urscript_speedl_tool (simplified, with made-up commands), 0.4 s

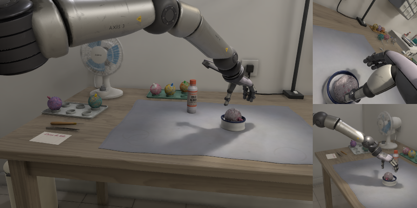R 277 251 860, -1 96 26, 89 -11 44, 76, tips 13 -5 104, 18 82 105, 3 85 105, -10 85 102. Camera 355, 0 30 95, 100 0 0

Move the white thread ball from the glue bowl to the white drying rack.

speedl(in_tool([-0.016, -0.019, 0.084, 0.04, -0.05, 0.00]), a=5)
rq_move(51)
set_thumb([0.000, 0.020, 0.003])
set_index([0.000, -0.011, 0.003])
set_middle([0.000, -0.005, 0.000])
set_ring([0.000, 0.000, 0.000])
